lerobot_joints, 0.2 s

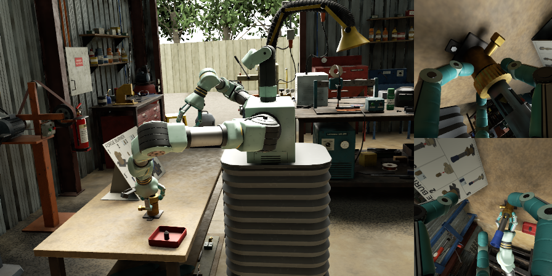R joints 110 67 -75 137 -120 105 86, 415 -252 326, 51 18 -84, -63 75 -22, 80, tips 0 -48 147, 41 24 146, -42 24 146. L joints 100 35 -126 104 -77 31 21, 499 67 68, 8 -56 -82, 91 -29 29, 52, tips 0 37 146, 21 -12 144, -33 -23 147. Torso joints 406. Base. Camera 22 1475 653, 16 -96 -22, -99 -15 -5
{"right_j1.pos": 109.6, "right_j2.pos": 66.7, "right_j3.pos": -75.0, "right_j4.pos": 136.8, "right_j5.pos": -119.8, "right_j6.pos": 104.8, "right_j7.pos": 85.9, "right_grip.pos": 56, "right_thumb_x.pos": 0.0, "right_thumb_y.pos": -48.0, "right_thumb_z.pos": 146.6, "right_index_x.pos": 41.4, "right_index_y.pos": 24.0, "right_index_z.pos": 146.5, "right_middle_x.pos": -41.6, "right_middle_y.pos": 24.2, "right_middle_z.pos": 146.3, "left_j1.pos": 99.8, "left_j2.pos": 35.1, "left_j3.pos": -125.6, "left_j4.pos": 103.9, "left_j5.pos": -76.8, "left_j6.pos": 30.9, "left_j7.pos": 20.7, "left_grip.pos": 36, "left_thumb_x.pos": 0.0, "left_thumb_y.pos": 37.5, "left_thumb_z.pos": 146.5, "left_index_x.pos": 20.8, "left_index_y.pos": -11.7, "left_index_z.pos": 143.7, "left_middle_x.pos": -33.3, "left_middle_y.pos": -22.8, "left_middle_z.pos": 146.7, "t1.pos": 405.9, "forward.pos": 0.0, "left.pos": 0.0, "turn_left.pos": 0.0}

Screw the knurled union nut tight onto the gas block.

{"right_j1.pos": 109.9, "right_j2.pos": 66.8, "right_j3.pos": -75.5, "right_j4.pos": 136.8, "right_j5.pos": -119.6, "right_j6.pos": 104.4, "right_j7.pos": 86.0, "right_grip.pos": 57, "right_thumb_x.pos": 0.0, "right_thumb_y.pos": -48.0, "right_thumb_z.pos": 146.5, "right_index_x.pos": 41.4, "right_index_y.pos": 23.6, "right_index_z.pos": 146.6, "right_middle_x.pos": -41.8, "right_middle_y.pos": 24.4, "right_middle_z.pos": 146.3, "left_j1.pos": 92.2, "left_j2.pos": 34.6, "left_j3.pos": -113.8, "left_j4.pos": 92.7, "left_j5.pos": -70.8, "left_j6.pos": 51.5, "left_j7.pos": -13.1, "left_grip.pos": 36, "left_thumb_x.pos": 0.0, "left_thumb_y.pos": 35.9, "left_thumb_z.pos": 146.0, "left_index_x.pos": 27.8, "left_index_y.pos": -16.3, "left_index_z.pos": 145.7, "left_middle_x.pos": -29.3, "left_middle_y.pos": -15.8, "left_middle_z.pos": 145.7, "t1.pos": 406.2, "forward.pos": 0.1, "left.pos": 0.0, "turn_left.pos": 0.0}
